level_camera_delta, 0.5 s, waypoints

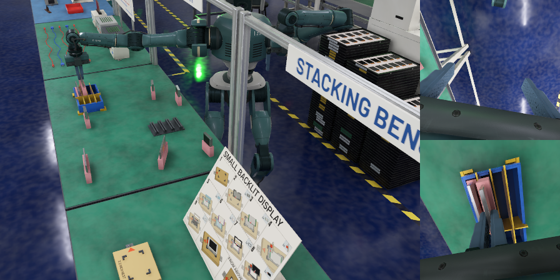R -657 833 1842, 1 100 0, 92 -1 40, 5. L 303 648 1532, 0 100 0, 100 0 3, 110. Base. Camera 960, 0 55 83, 100 0 0

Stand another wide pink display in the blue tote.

R501513500500500500495 L500500500 B500500500
